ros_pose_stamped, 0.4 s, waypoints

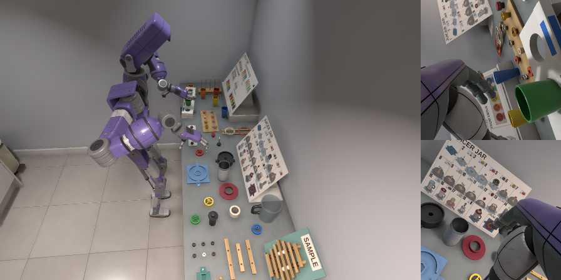R 292 -390 1193, 0 0 -100, 100 0 0, 96, tips 15 -12 123, 21 106 124, 4 106 125, -13 107 122. L 310 302 993, 77 48 -41, -54 84 -3, 59, tips 15 -9 125, 24 -84 126, 6 -84 126, -10 -41 65. Base. Camera 267 -1187 2070, 9 69 -72, 100 -9 4
right_pose: {position: {x: 0.2919, y: -0.3902, z: 1.1927}, orientation: {x: -0.708, y: -0.707, z: 0.001, w: 0.000}}
right_gripper: {position: 0.0960}
right_thumb: {thumb_x: 0.0150, thumb_y: -0.0120, thumb_z: 0.1231}
right_index: {index_x: 0.0211, index_y: 0.1056, index_z: 0.1242}
right_middle: {middle_x: 0.0040, middle_y: 0.1063, middle_z: 0.1253}
right_ring: {ring_x: -0.0125, ring_y: 0.1067, ring_z: 0.1216}
left_pose: {position: {x: 0.3096, y: 0.3018, z: 0.9926}, orientation: {x: -0.246, y: 0.803, z: 0.140, w: 0.525}}
left_gripper: {position: 0.0594}
left_thumb: {thumb_x: 0.0152, thumb_y: -0.0094, thumb_z: 0.1246}
left_index: {index_x: 0.0236, index_y: -0.0838, index_z: 0.1256}
left_middle: {middle_x: 0.0062, middle_y: -0.0839, middle_z: 0.1260}
left_ring: {ring_x: -0.0100, ring_y: -0.0406, ring_z: 0.0655}
base: {forward: 0.0000, left: 0.0000, turn_left: 0.000}

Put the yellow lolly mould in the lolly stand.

right_pose: {position: {x: 0.2918, y: -0.3899, z: 1.1929}, orientation: {x: -0.708, y: -0.707, z: 0.000, w: 0.000}}
left_pose: {position: {x: 0.3753, y: 0.3184, z: 0.9873}, orientation: {x: -0.378, y: 0.848, z: 0.097, w: 0.359}}
left_gripper: {position: 0.0596}
left_thumb: {thumb_x: 0.0153, thumb_y: -0.0100, thumb_z: 0.1247}
left_index: {index_x: 0.0236, index_y: -0.0840, index_z: 0.1257}
left_middle: {middle_x: 0.0061, middle_y: -0.0841, middle_z: 0.1260}
left_ring: {ring_x: -0.0099, ring_y: -0.0406, ring_z: 0.0656}
base: {forward: 0.0001, left: 0.0001, turn_left: 0.000}
